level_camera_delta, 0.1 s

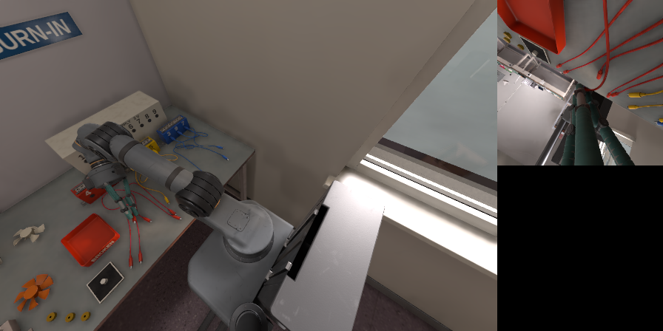R -444 647 229, 44 60 -67, -22 79 56, 13. Base. Camera 726, 0 82 58, 100 0 0

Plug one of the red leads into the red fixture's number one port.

R482493514504536497487
